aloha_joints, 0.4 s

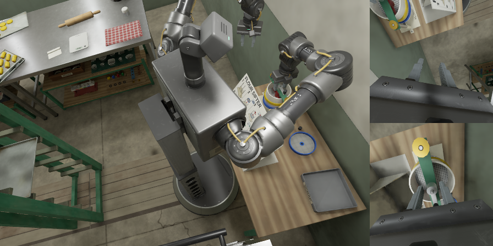R joints 102 -4 -112 84 -68 13 104, 524 11 206, 0 0 -100, 97 -26 0, 40. L joints 132 31 -127 120 -62 23 -143, 477 245 347, 1 0 -100, -70 72 0, 40. Torso joints 880. Base. Camera -109 -432 1154, 10 48 -87, 87 -46 -15
[2.300, 0.543, -2.213, 2.086, -1.080, 0.410, -2.491, 0.37, 1.776, -0.076, -1.961, 1.472, -1.188, 0.233, 1.813, 0.36, 0.880, 0.000, 0.000, 0.000]

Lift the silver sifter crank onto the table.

[2.300, 0.543, -2.213, 2.086, -1.080, 0.410, -2.491, 0.37, 1.776, -0.077, -1.960, 1.470, -1.188, 0.234, 1.812, 0.00, 0.880, 0.000, 0.000, 0.000]
